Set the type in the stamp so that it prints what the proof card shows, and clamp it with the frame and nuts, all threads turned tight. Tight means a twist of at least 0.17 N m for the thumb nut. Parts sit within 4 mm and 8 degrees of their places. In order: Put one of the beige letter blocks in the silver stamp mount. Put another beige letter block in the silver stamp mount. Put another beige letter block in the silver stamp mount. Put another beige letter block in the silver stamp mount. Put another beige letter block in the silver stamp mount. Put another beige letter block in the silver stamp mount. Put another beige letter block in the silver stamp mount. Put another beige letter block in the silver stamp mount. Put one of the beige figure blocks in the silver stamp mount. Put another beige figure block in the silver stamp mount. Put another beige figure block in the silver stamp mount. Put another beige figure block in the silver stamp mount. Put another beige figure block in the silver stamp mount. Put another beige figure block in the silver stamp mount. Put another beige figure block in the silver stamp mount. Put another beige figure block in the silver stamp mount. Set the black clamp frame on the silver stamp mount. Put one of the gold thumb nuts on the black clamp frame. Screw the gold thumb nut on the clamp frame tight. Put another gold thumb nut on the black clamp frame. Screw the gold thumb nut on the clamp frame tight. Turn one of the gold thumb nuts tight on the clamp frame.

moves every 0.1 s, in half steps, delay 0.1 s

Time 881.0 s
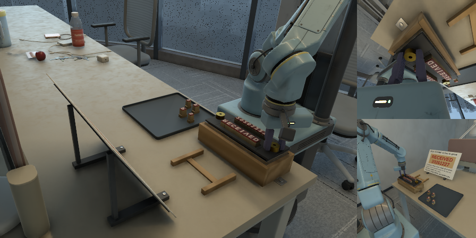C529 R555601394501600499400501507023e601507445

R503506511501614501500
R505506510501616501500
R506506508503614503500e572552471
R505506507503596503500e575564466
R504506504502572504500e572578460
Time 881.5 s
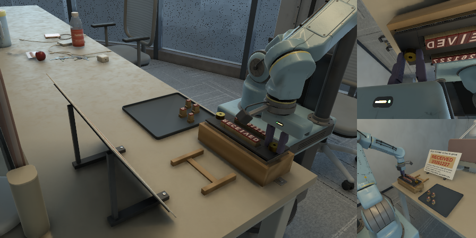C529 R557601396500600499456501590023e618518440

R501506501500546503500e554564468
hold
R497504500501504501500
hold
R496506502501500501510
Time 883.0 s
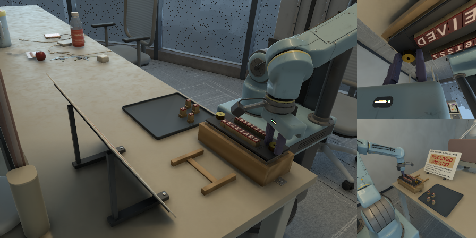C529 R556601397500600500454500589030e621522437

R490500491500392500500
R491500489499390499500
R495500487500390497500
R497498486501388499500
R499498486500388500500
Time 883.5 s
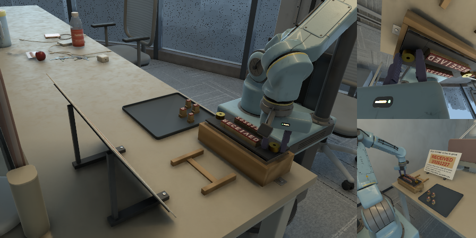C529 R554601393500600500400500504030e606510442

R504500487499390499500
R507500487499390499500
R509500487500388500500
R509500490501388499500
R512500492501390499500
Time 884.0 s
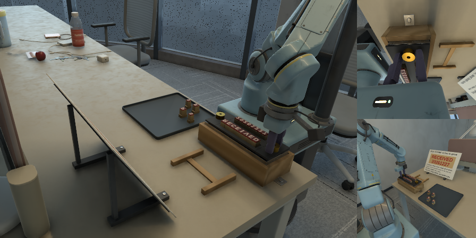C529 R556601390500600500448500415030e593504446

R513500495499388499500
R515500498499388499500
R514500502501390499500
R514498505500388500500e477492514
R512500508500388500500
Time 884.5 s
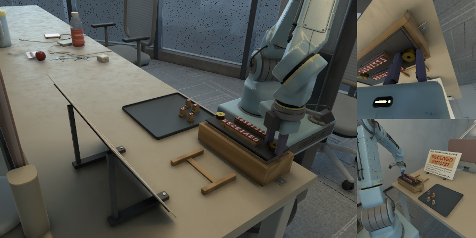C529 R560601390500600500549500413030e584501450

R512500511500390500500
R509500511500388500500
R505500513500388500500
R502500513501388499500
R499500516500388497500
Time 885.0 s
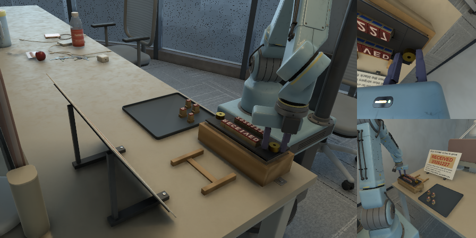C529 R562601393500600500600500501030e576498454

R498500514499390499500
R493498513499390499500e479494514
R492500512500390500500
R492500509500394500500
R489500506499396499500
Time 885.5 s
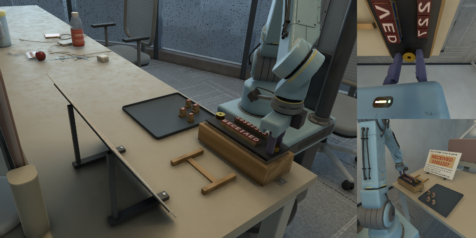C529 R560601396500600500550500587030e569497458

R486500503499394499500
R486500501500394500500
R487500499500394500500
R487500496499394499500
R487500493500394497500
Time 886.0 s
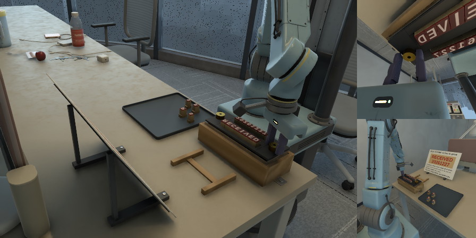C529 R556601397500600499453500588030e560498460

R490500491500402500500e474508498
R495500490500422500500e484506496
R500500494500446500500
R500500497500476500500
R501500499500494500500
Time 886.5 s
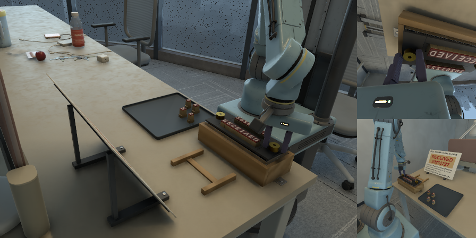C529 R555601395500600500410500544030e555500459

hold
hold
R500500500500500500490
hold
hold
hold
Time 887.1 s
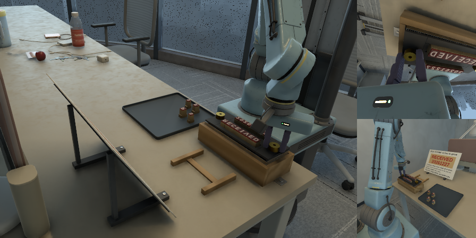C529 R555601395500600500410500543023e555500459

R499500501500510500496
R500500503500532500500
R504500504500558500500
R506500505500586500500
R509500505500602500500
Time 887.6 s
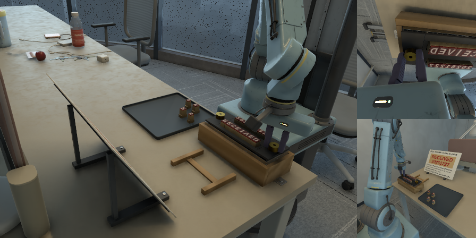C529 R556601395500600500428500569023e558499459

R510500504501608501500
R510500504501608501500
R510500501500608500500
R510500498501606501500
R510500495501606501500
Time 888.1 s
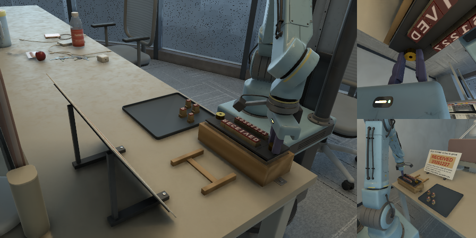C529 R559601396500600500521500598023e566498458

R508502494501606501500
R507502493500608500500e535502489
R505502491500612500500
R504502490501612501500
R502502489501610501500
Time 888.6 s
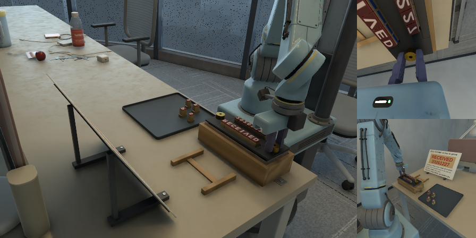C529 R561601394500600499595500531023e575498455

R500502489501610501500
R497502489501612501500
R494502489501614501500
R491502492501612501500
R490502493501612501500
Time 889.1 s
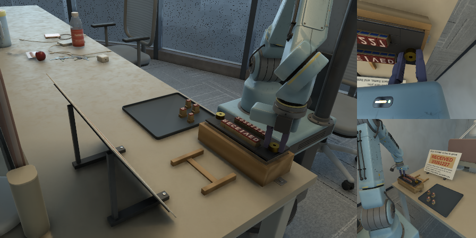C529 R560601391500600500574500432023e582500451

R488502495501612501500e535512483
R489502498500612503500e537512483
R487502499500610503500e536512484
R487502502500612500500e535514486
R487502505500612500500
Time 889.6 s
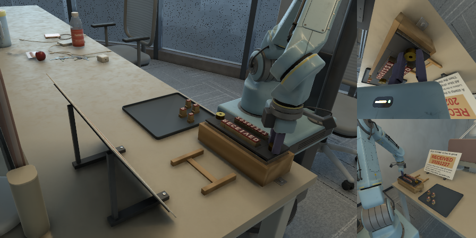C529 R558601390500600500477500403023e592503447

R489502506501612501500
R490502507501612501500
R493502510500610503500
R495502512500612503500
R496502513501612501500
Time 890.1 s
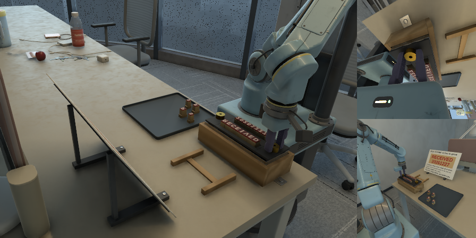C529 R555601393500600500401500483023e603508444

R499502513501610501500
R502502513500612503500
R503502511500612503500
R505502510501612501500
R506502508501608501500e561562469
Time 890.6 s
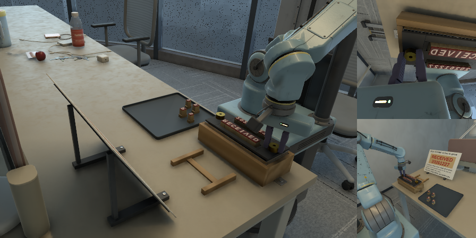C529 R556601395501600499429501571023e617518438

R505504507501588501500e564578463
R503502506501564501500e556584462
R500502503501534501500
R497502503501512501500
R496502502501502501500
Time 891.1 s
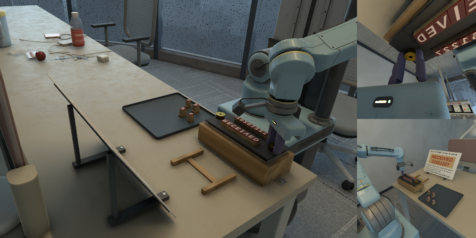C529 R558601396501600499482501598023e628533432

hold
R496502502501500501510
R497502503501500501507
hold
hold
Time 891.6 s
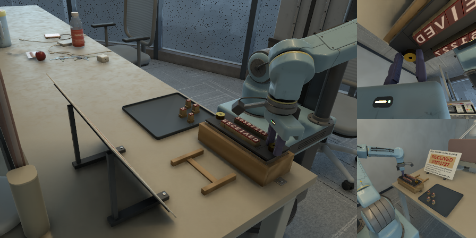C529 R558601396500600500483500599033e628533432

hold
R500502503e504510496
R497500506500496500500e507516493
R494500503500476500500e501508496
R494500500500450500500e482474508
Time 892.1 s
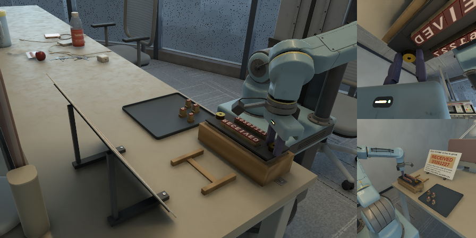C529 R557601397500600500479500598030e629535431

R493500496501422499500
R490500493500400497500
R490500491499390499500
R491498489499388499500
R497500486500390500500
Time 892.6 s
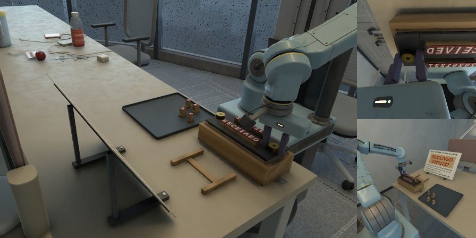C529 R555601395500600500413500548030e617520437

R498500485500390500500
R502498486499390499500
R502498486500388497500
R507500487501388499500
R508500488500388500500
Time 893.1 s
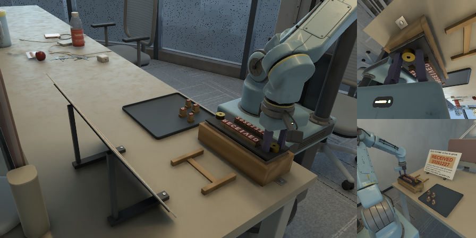C529 R555601391500600500415500447030e602509442

R511500491499390499500
R514500494499390499500
R514500497500388500500
R514498499500390500500
R514500502501390499500e472488515
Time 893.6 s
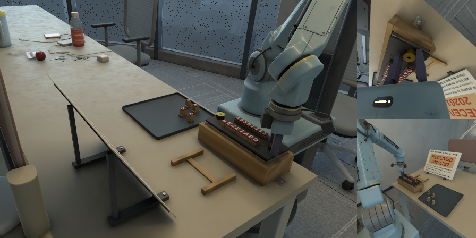C529 R558601390500600499504499400030e591503447

R514500505501388499500e475488515
R513500509500388500500
R509498511499388499500
R508500512500388500500
R505500513500390500500
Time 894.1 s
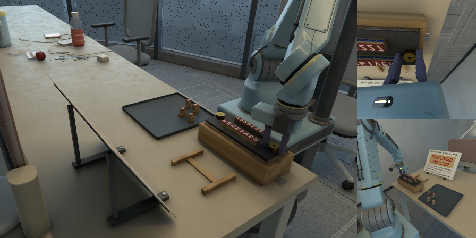C529 R561601392500600500594500465030e583500452

R503500514501390499500
R499500513499388499500
R496500513499388499500e475494515
R493500513500390500500e478494512
R491500510500392500500e474496511
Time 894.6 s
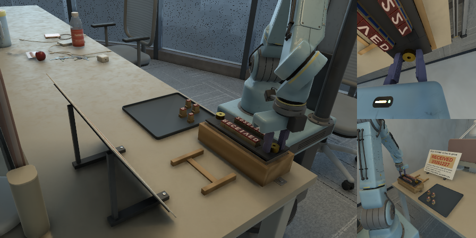C529 R561601395500600500582500557030e575498456

R489498509499394499500
R489498506499394499500
R486500503500394500500
R486502501500394500500
R487500496501394499500
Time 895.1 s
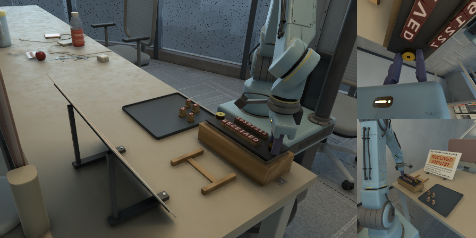C529 R558601397499600500495500600030e566497458

R488500495500394497500
R488500492499396499500e473506500
R491500492499408499500e480506498
R498500493500428500500e473508500
R498500496500454500500
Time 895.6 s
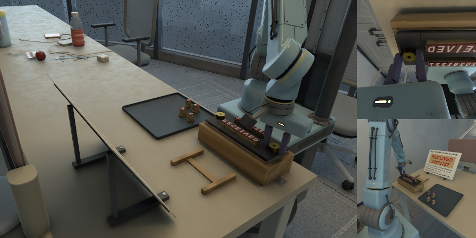C529 R555601395500600500417500556030e558499458

hold
R501500499
R501500499500500500500
hold
R500500500500500500491
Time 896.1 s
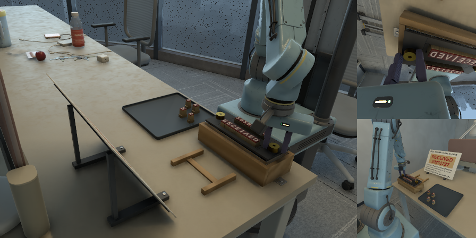C529 R555601395500600500410500543030e557499459

hold
hold
hold
R500500500500500500494
hold
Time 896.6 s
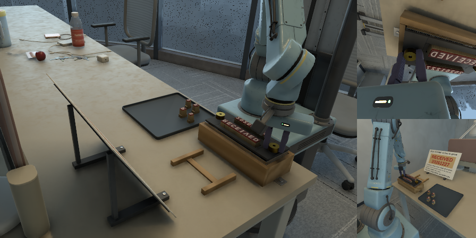C529 R555601395500600500410500543023e557499458

hold
R500500500500516500500
R503500503500538500500
R504500504500566500500
R507500507501594501500
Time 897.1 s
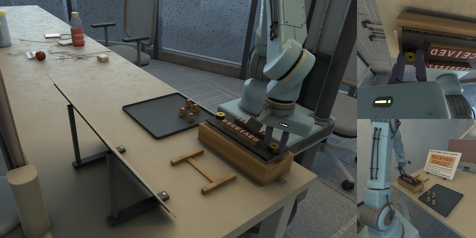C529 R556601395500600500426500567023e559499458

R509500505501606501506
R510500504501608501500
R510500504501608501500
R510500501501606501500
R510502498501608501500
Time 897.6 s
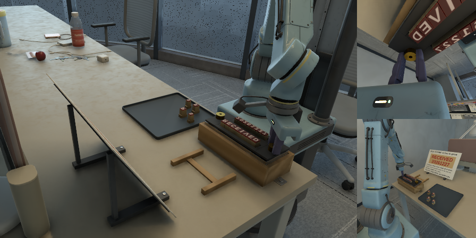C529 R559601396500600500517500598023e567498458

R508502497501610501500
R508502494501610501500
R507502493501612501500
R504502493501612501500
R502502491501612501500e536504484
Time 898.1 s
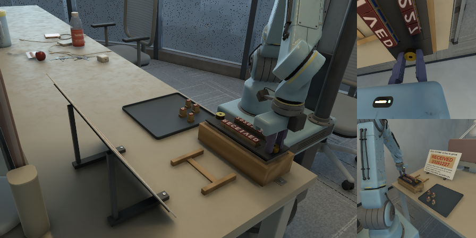C529 R561601394500600499594500534023e575498455

R501502493501612501500
R500502492501614501500
R495502490501612501500
R494502492500612500500
R493502493500612500500
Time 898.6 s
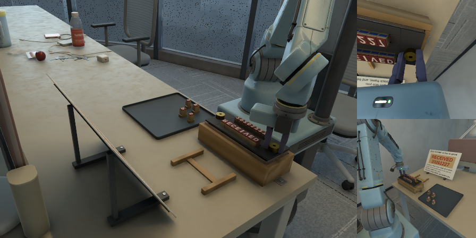C529 R560601391500600499575500434023e583500451

R491502495501610501500
R489502498501612501500e536516481
R487502499501612501500e539516481
R489502500501612501500e537516483
R489502503501612501500e537516483
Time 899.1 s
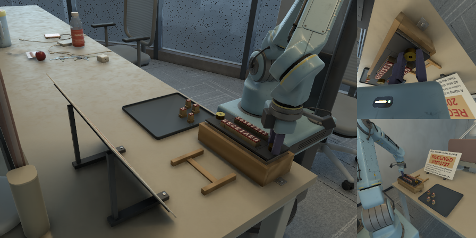C529 R558601391500600500479500402023e592504447

R489502506500612500500e540518483
R490502507500610500500e540520483
R492502509501610501500
R493502510501612501500
R493502510500612503500
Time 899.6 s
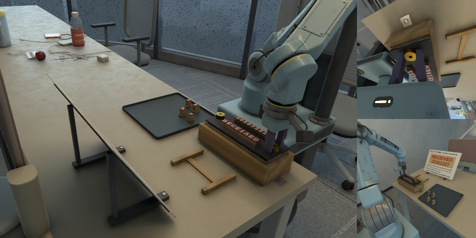C529 R556601393501600500404501471023e604509443

R496502510500612503500
R500502511501610501500
R500502511501610501500
R503502511500612503500
R505502510502614504500
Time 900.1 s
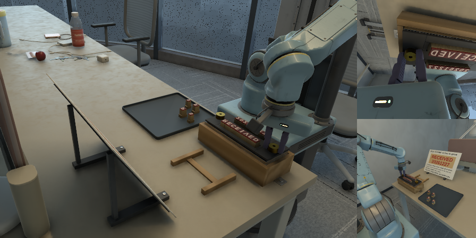C529 R556601395501600499428501569023e618520437

R505502507503602503500e557572468
R503504506501580501500e554586462
R500502503501552501500e541578467
R497502503501524501500
hold
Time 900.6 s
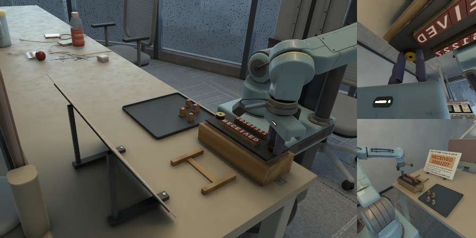C529 R558601396501600499482501598023e630537430

hold
R494502503501500501510
R494502503501500501507
hold
R500502500
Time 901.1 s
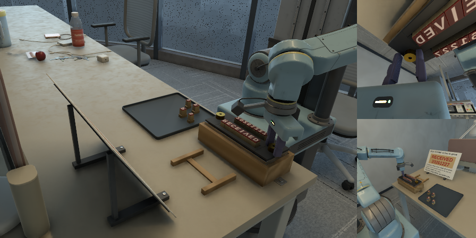C529 R557601396500600500483500599030e630537430

R500502503
R499502504e507512495
R497500506500488500500e507518493
R496500502500466500500
R493500499500440500500e477458514
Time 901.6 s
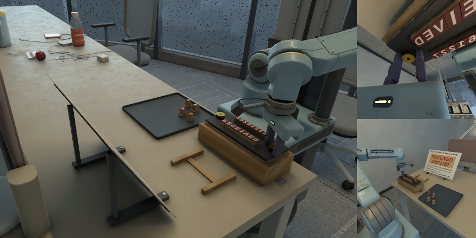C529 R557602397500600500471500596030e630538430

R491500495499412499500
R491500492500394497500
R491500489501390499500
R492500488500390500500
R497500486499388499500
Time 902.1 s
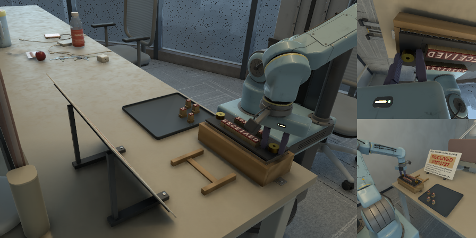C529 R554602394500600500405500532030e618521436

R499500486499390499500
R502500486500388500500
R505500486500388500500
R509500487501388499500
R509500490501388499500
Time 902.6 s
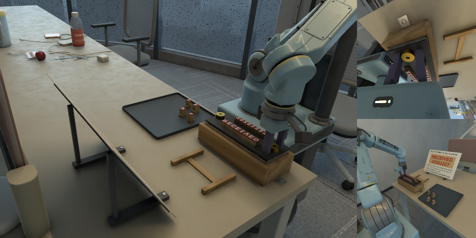C529 R556602391500600500434500425030e604510442

R512500492499390499500e463476517
R514500494499390499500
R515500498501388499500
R514500499501390499500
R514500502500390500500
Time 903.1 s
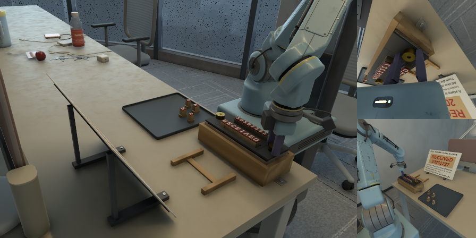C529 R559602390500600500522500402030e593504446

R513500507500388500500
R512500511499388499500
R509500511500390497500e472486518
R508498512500390500500
R505500513500388500500
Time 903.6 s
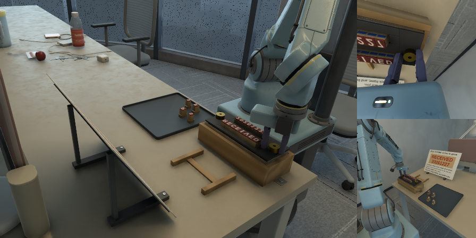C529 R562602392500600500596500473030e584500452

R499500516500390500500
R498500514500388500500
R496498513499390499500
R492500512500390497500e472496513
R491500510501390499500
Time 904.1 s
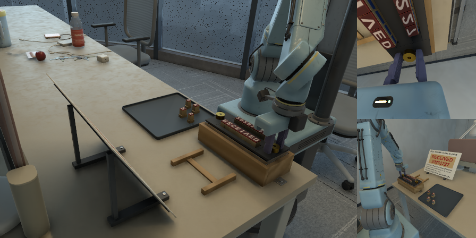C529 R560602396500600500571500570030e575498456

R490500507500390500500
R486500503499392499500
R485500502499392499500
R486500501499394499500
R489500498500394500500
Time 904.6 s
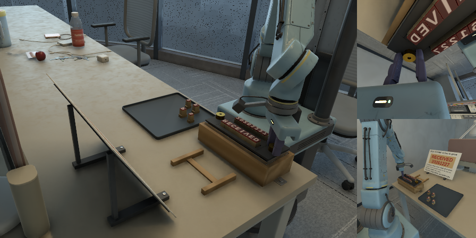C529 R557602397500600500476500597030e566498458

R487500493500394500500e474504498
R490500491499400499500
R494500492500418497500
R498500493501440499500e470508500
R501500496500468500500
